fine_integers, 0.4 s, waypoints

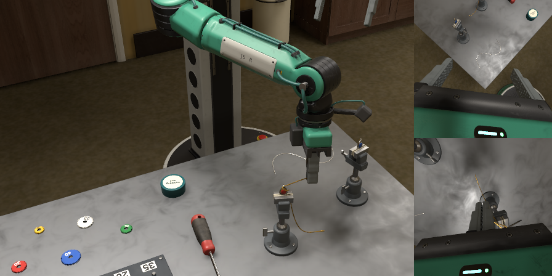R 817 -327 951, 15 -9 -99, 85 -50 17, 1. L 580 -56 1135, 32 -49 -81, -90 -43 -9, 110. Camera 1438 -908 1668, -71 39 -59, 51 86 -5
81658,-32733,95117,25905,14902,1270,114,58006,-5560,113545,23274,-15103,8177,11000

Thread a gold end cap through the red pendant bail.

80599,-30433,94264,24235,18333,2509,0,58020,-5533,113527,23276,-15105,8171,11000
